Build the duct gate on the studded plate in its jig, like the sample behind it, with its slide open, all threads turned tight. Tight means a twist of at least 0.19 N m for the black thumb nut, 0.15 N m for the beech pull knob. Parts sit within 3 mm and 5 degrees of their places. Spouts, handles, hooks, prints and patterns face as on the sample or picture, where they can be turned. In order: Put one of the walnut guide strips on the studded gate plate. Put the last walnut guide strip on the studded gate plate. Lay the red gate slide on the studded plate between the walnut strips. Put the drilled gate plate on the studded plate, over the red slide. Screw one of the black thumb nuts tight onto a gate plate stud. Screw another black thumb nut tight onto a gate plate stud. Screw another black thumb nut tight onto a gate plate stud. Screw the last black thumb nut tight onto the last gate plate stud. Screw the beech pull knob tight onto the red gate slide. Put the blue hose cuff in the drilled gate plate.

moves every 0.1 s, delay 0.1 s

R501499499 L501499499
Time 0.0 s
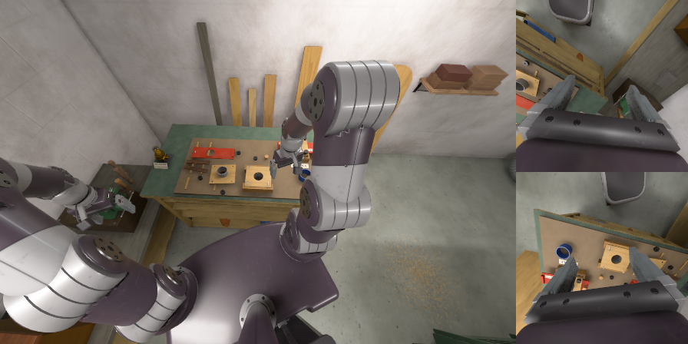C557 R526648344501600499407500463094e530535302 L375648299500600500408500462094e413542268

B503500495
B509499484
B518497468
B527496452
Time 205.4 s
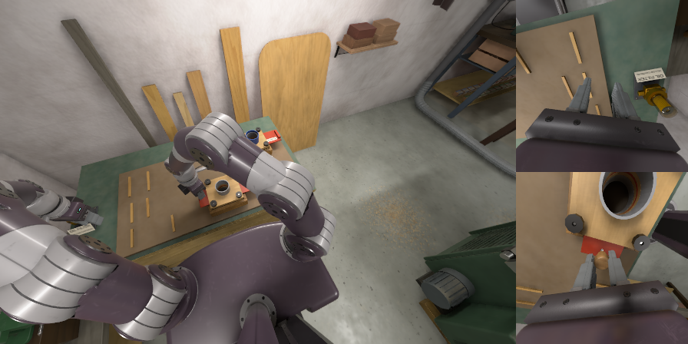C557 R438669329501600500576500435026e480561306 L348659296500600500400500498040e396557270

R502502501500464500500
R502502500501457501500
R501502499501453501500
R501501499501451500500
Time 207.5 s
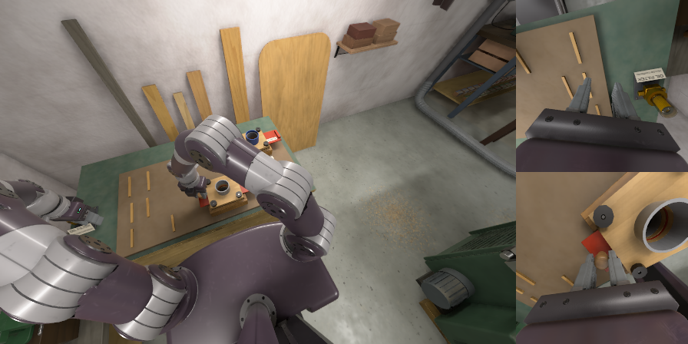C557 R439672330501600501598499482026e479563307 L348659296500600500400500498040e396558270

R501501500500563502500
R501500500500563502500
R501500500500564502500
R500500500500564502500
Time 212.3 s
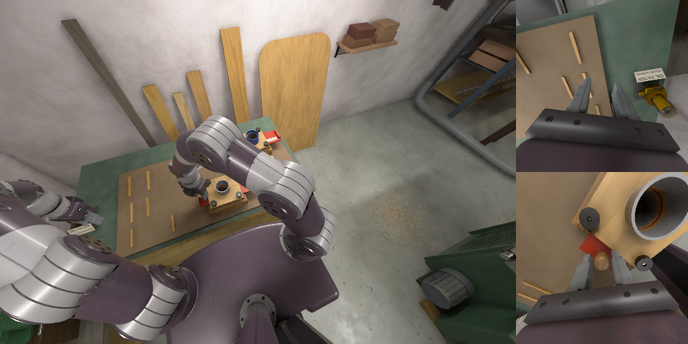C557 R439673330500600501597500477036e479563307 L348659296500600500400500498040e396557270

R501499499500441500500
R501499500501447500500e497498502 Le499502500
R501499500501457500500
R501500499500475500500
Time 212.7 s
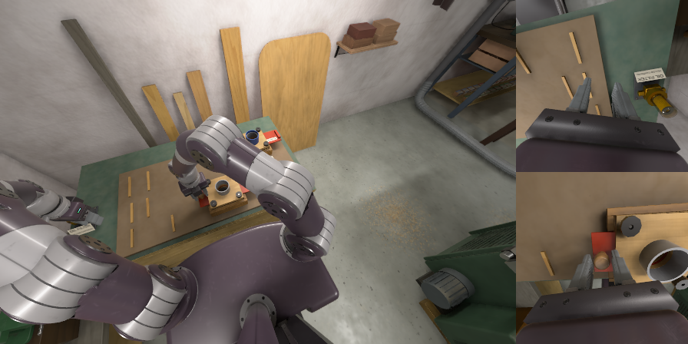C557 R438673330500600501583500556036e479563307 L348659296501600500400501498040e396558270

R502500499500490500500
hold
hold
R501499499500518500465
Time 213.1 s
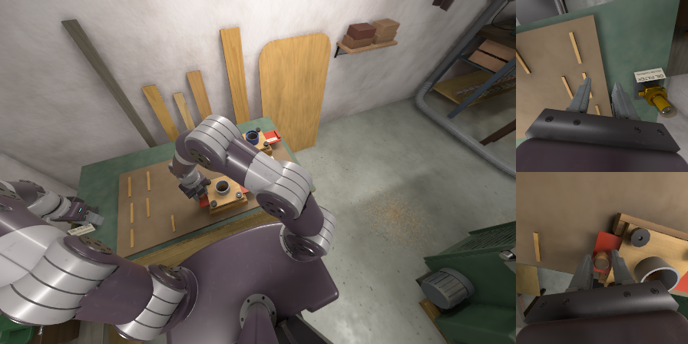C557 R439673330500600501568499574036e479563307 L348659296500600500400500498040e396558270

R501499499500535500500
R501499500500549501500
R501499500499555501500
R502499500499559501500
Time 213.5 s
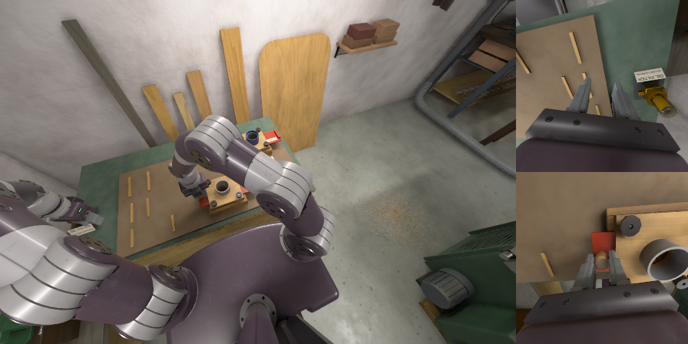C557 R438673330500600501592500539026e479563307 L348659296500600500400500498040e396558270

R501500500500560501500
R501500499500560501500
R501500499499560501500
R501500500499560502500
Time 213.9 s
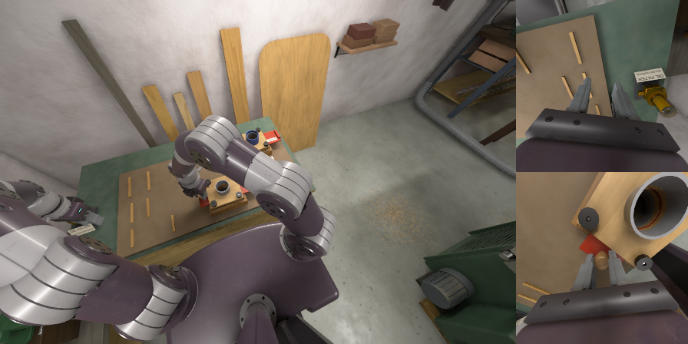C557 R439673330501600501590500456026e479563307 L348659296500600500400500498040e396558270

R501500500500560502500
R501499499500559502500
R501499499500559501500
R501500500499559501500
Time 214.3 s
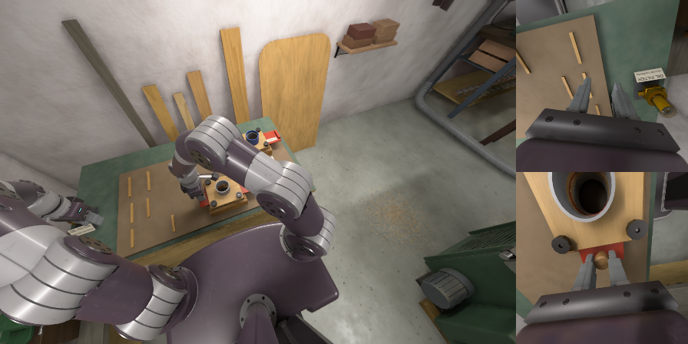C557 R439673330500600501525501403026e479563307 L348659296500600500400500498040e396558270

R501500500499560501500
R501499499500560501500
R501499499500560501500
R501499499500560501500
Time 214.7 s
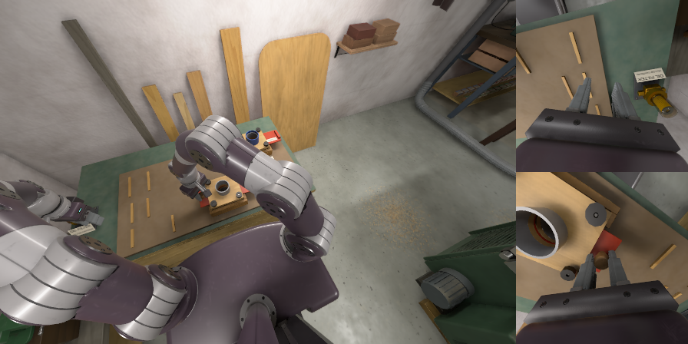C557 R439673330500600501443501418026e479563307 L348659296500600500400500498040e396558270

R501500500500560501500
R500499500500559501500
R500499500500560501500
R501499500500560501500
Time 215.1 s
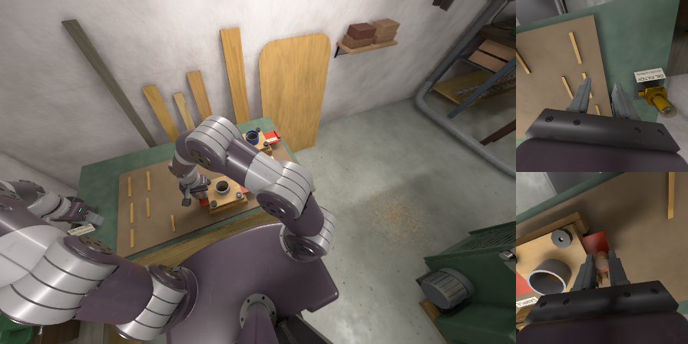C557 R439673330500600501401501490026e479564307 L348659296500600500400500498040e396558270

R501500499500560501500
R501499499500560501500
R501499499500560501500
R501500500500560501500
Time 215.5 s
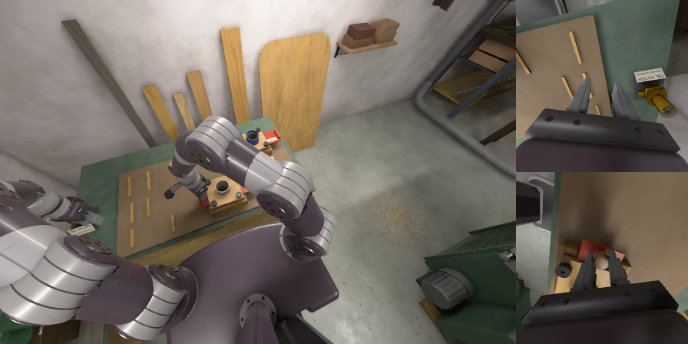C557 R438673330500600501428500569026e479564307 L348659296500600500400500498040e396558270

R501500500500559501500
R501499500500553501500
R501499500500544501500
R501499500500526501500
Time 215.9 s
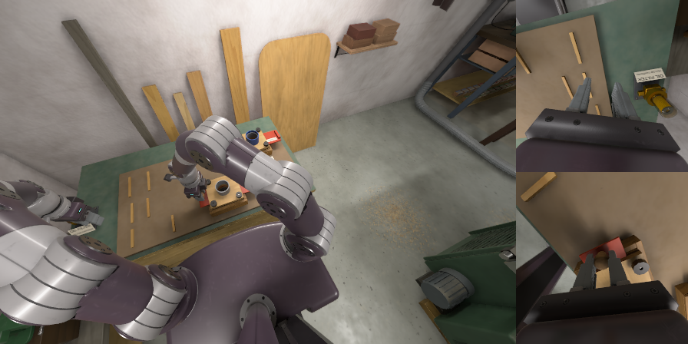C557 R438673330500600501501499600026e479564307 L348659296500600500400500498040e396558270

hold
hold
hold
R501499500501484500510
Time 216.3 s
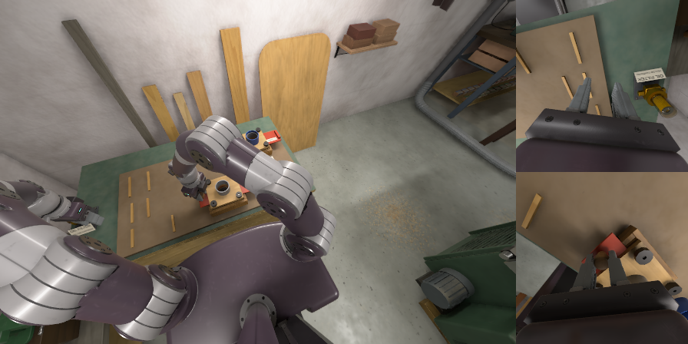C557 R438673330500600500524500597026e479564307 L348659296500600500400500498040e396558270

R501499500501466500500
R501500499501451500500
R502500499500444500500
R502499499500441500500
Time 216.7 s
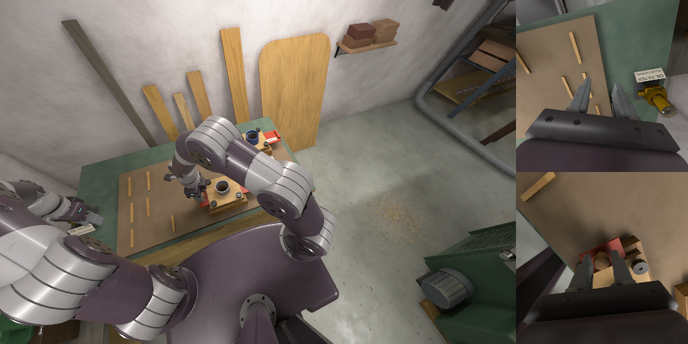C557 R438673330500600501483499598036e479564307 L348659296500600500400500498040e396558270

R502499500500440500500
R501499499501441500500
R501499499501441500500
R501499499500440500500
